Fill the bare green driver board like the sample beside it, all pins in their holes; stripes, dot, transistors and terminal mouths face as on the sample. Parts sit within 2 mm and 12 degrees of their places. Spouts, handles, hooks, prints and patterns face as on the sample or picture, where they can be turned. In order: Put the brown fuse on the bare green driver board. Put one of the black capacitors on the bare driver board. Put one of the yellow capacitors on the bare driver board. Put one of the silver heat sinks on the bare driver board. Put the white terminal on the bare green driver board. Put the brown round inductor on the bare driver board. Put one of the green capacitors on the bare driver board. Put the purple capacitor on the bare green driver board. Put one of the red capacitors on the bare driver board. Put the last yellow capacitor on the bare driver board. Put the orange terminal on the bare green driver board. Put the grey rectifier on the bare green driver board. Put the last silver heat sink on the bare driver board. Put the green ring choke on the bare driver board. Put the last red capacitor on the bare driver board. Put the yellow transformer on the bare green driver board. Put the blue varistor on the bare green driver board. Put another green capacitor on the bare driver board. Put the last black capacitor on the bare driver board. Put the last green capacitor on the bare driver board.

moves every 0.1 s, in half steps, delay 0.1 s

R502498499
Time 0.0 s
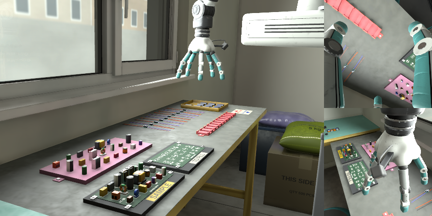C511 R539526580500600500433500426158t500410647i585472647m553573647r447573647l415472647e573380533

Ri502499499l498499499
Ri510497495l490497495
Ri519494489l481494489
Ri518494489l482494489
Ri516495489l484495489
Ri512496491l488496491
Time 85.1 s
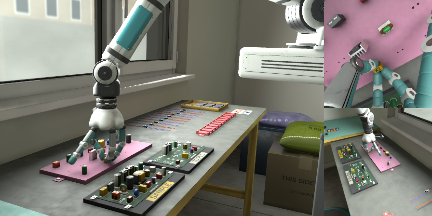C511 R460581484500600500590500457010t500487647i613463629m508511647r492511647l387463629e523437486

Rt500503498m498497498r502498498
Rt500509494i498501502m495494494r504495495l503501502
Rt500514491i494502505m493492492r506492493l506502505
R500492500i493503506m493491493l506502505
R501482502t500512493i494502505m494491494l506502505
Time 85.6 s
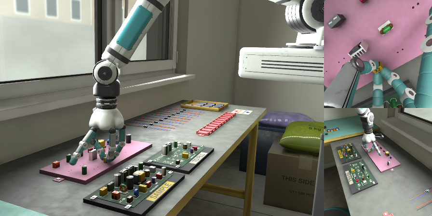C511 R460580484500600500590500457007t500489646i607465634m506510646r493510646l392465633e523437486

R503468500i494502505l506502505
R503456500i494502505l506502505
R511454502i494502504l506502504
R524462505l506502504
R551476511
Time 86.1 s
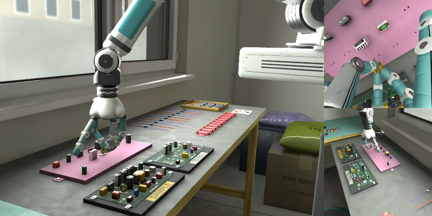C511 R462571484500600500590500457007t500489646i599468640m506510646r493510646l401468640e527429486

R585488519i496501503l505502503
R609496525i494502503
R621498526i496501502l504501502
R614502524i500500499r505491494l503501501
R596512520i498501501l503501501
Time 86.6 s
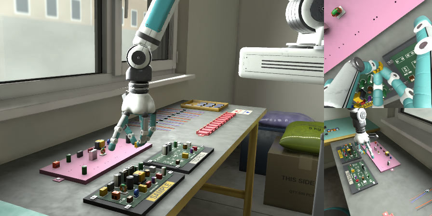C511 R489570490499600500590501457007t500489646i594469643m506510646r493510646l407470644e536416490

R565524513i496501502r505491495l503501501
R533534507
R512536503
R506530501i498501501m495490494l501500501
R503518500
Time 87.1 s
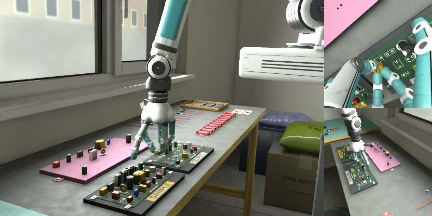C511 R497578492500600500590500457007t500489646i590470645m507510646r493510646l410471645e533420491

hold
hold
R503498500
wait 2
R502498503
R502500503
hold
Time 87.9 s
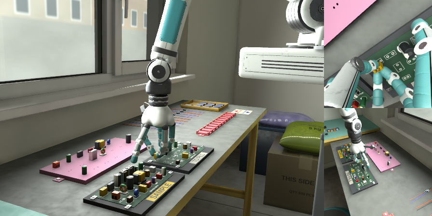C511 R497579492500600500590500457007t500488646i590471645m507509646r493509646l410471645e532421492

R503504500
R503506500
R503508500
hold
hold
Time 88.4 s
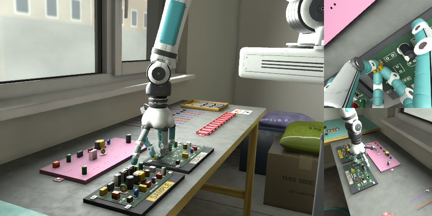C511 R498581492500600500590500457007t500489646i590471645m507509646r493509646l410471645e531422492

hold
Rt500509495m496493496r503494496
Rt500502499m499498499r501498499
Rt500499500m500501500r500501500
hold
Rt500499500m501501500r499501500
hold
Rt500497500m502503500r497503500
Rt500495500i509497495m504504500r496504500l491497495
Rt500495500i513496492m503504500r497504500l487496492
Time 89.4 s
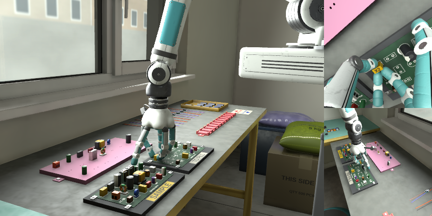C511 R498581492500600500590500457016t500484646i591470644m509513646r490513646l409470645e531422492

Rt500497500i518494488l483494489
Rt500499500r500501501l487496491
R502488499i510497492l490497492
R502478499i506498495l494498495
R499468498
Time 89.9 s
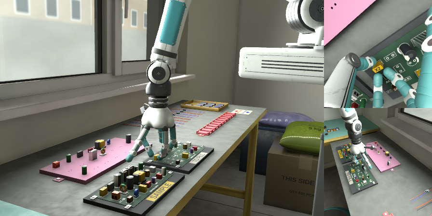C511 R497579492500600500590500457022t500481647i611464631m511515646r489515647l390464632e533420491

R490464497l497499497
R468466491
R444474482
R417486473
R399494469
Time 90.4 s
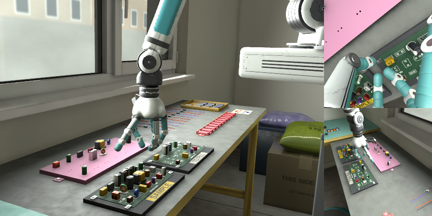C511 R486572489500600500590500457022t500481647i613464629m511515646r489515647l387463629e533419489

R393498468
R392498467
R392498467
R392498467
R392498467
